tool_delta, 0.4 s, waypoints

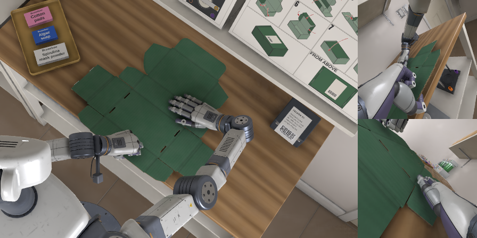R 158 1571 555, -31 93 19, -81 -37 45, 30, tips 55 104 74, 27 143 97, 4 153 102, -18 144 98, -40 123 86. L -37 1494 414, 24 97 6, -94 25 -25, 5, tips 18 -23 107, 21 -42 63, 6 -44 74, -10 -40 66, -21 -39 59. Base. Camera 2385, 7 94 34, 100 -7 0

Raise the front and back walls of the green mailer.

R500496505503501501485t501500500i500500501m500494507r500499501l500501499 L479452432482502510499t499499500i500500500m500500500r500500500l500500501 B500500500
